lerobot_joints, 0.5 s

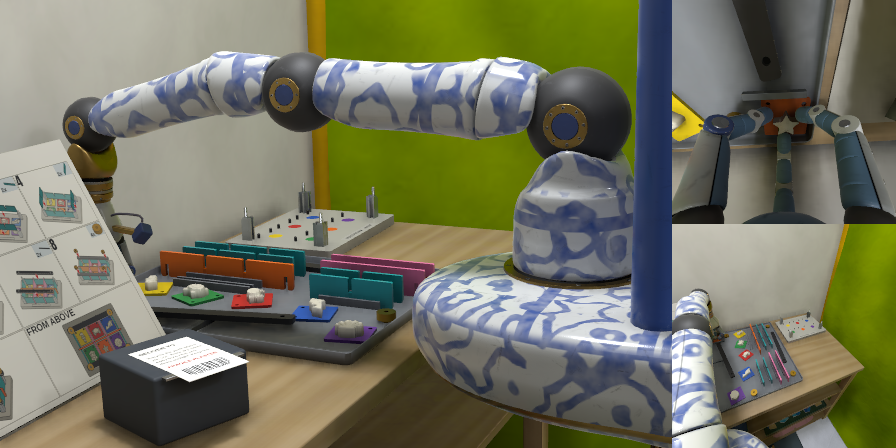R joints 0 80 3 25 -1 70 -57, 738 19 824, 8 4 -100, 53 85 8, 31, tips 0 -23 146, 21 12 147, -21 12 147. Torso joints 537. Base. Camera -257 1192 1286, 45 -86 -24, -89 -45 -4
{"j1.pos": -0.3, "j2.pos": 80.0, "j3.pos": 2.9, "j4.pos": 25.3, "j5.pos": -0.7, "j6.pos": 70.2, "j7.pos": -57.1, "grip.pos": 22, "thumb_x.pos": 0.0, "thumb_y.pos": -23.1, "thumb_z.pos": 146.2, "index_x.pos": 20.5, "index_y.pos": 12.0, "index_z.pos": 146.6, "middle_x.pos": -20.5, "middle_y.pos": 12.0, "middle_z.pos": 146.6, "t1.pos": 537.4, "forward.pos": 0.0, "left.pos": 0.0, "turn_left.pos": 0.0}

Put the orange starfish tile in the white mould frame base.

{"j1.pos": -0.2, "j2.pos": 79.7, "j3.pos": 3.0, "j4.pos": 25.9, "j5.pos": -0.6, "j6.pos": 69.9, "j7.pos": -57.3, "grip.pos": 16, "thumb_x.pos": 0.0, "thumb_y.pos": -18.8, "thumb_z.pos": 146.6, "index_x.pos": 16.5, "index_y.pos": 9.0, "index_z.pos": 146.6, "middle_x.pos": -16.5, "middle_y.pos": 9.0, "middle_z.pos": 146.6, "t1.pos": 537.2, "forward.pos": 0.0, "left.pos": 0.0, "turn_left.pos": 0.0}
